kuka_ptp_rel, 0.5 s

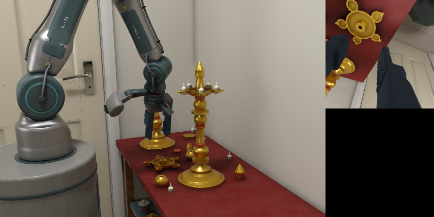R joints 1 19 138 44 31 -132, 385 86 142, -1 36 -93, -100 -3 -1, 50. Torso joints 127. Base. Camera -44 -1100 520, 36 90 -22, 92 -38 -3

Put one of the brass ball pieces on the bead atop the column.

PTP_REL {A1 11.95, A2 7.96, A3 1.94, A4 -8.99, A5 -9.86, A6 -15.68}
